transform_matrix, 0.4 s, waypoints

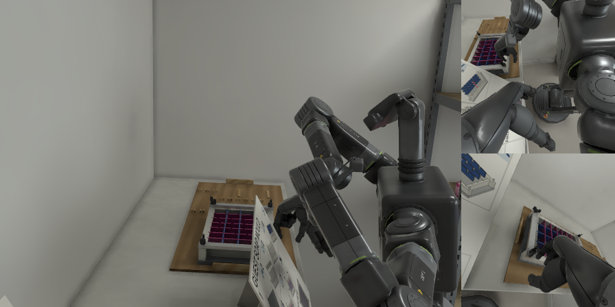R 336 21 107, 0 0 -100, 100 -10 0, 22, tips 15 21 125, 15 72 126, 7 44 74, -10 40 66, -21 39 59. L 177 263 201, -58 5 -82, -35 89 30, 96, tips 15 12 123, 21 -106 124, 4 -106 125, -13 -107 122, -28 -104 102. Base. Camera 201 1240 659, 24 -94 -25, -97 -26 4
right matrix: 0.100 0.995 0.003 0.336 0.995 -0.100 0.000 0.021 0.001 0.003 -1.000 0.107; gripper: 0.022; thumb: 0.015 0.021 0.125; index: 0.015 0.072 0.126; middle: 0.007 0.044 0.074; ring: -0.010 0.040 0.066; little: -0.021 0.039 0.059
left matrix: -0.740 -0.345 -0.577 0.177 -0.452 0.891 0.047 0.263 0.498 0.296 -0.815 0.201; gripper: 0.096; thumb: 0.015 0.012 0.123; index: 0.021 -0.106 0.124; middle: 0.004 -0.106 0.125; ring: -0.013 -0.107 0.122; little: -0.028 -0.104 0.102
base: 0.000 0.000 0.000

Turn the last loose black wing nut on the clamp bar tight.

right matrix: -0.095 0.996 0.003 0.340 0.996 0.095 0.001 0.040 0.000 0.003 -1.000 0.101; index: 0.015 0.073 0.126; ring: -0.010 0.041 0.066
left matrix: -0.740 -0.345 -0.577 0.177 -0.453 0.890 0.047 0.263 0.497 0.296 -0.815 0.201
